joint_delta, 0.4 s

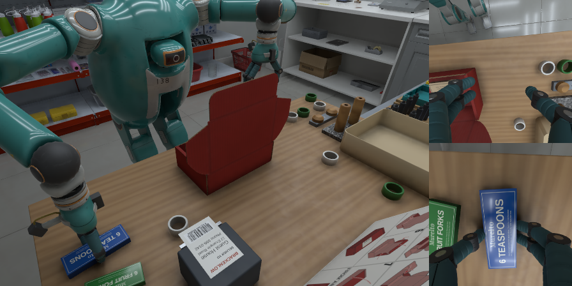R joints 59 83 -58 82 91 -72 -161, 472 -499 820, 1 0 -100, -99 10 -1, 45, tips 0 -31 145, 12 31 147, -12 31 147. L joints 89 58 -58 111 91 -99 -38, 440 146 973, 1 0 -100, 34 94 0, 79, tips 0 48 146, 12 -48 147, -12 -47 147. Torso joints 457. Base. Camera 904 -562 1335, -57 58 -58, 72 69 -2

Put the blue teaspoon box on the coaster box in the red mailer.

R522544524541523453510485t500514497i500489498m500489498 L499501500501500500500501t500500500i500500500m500500500 B500500500
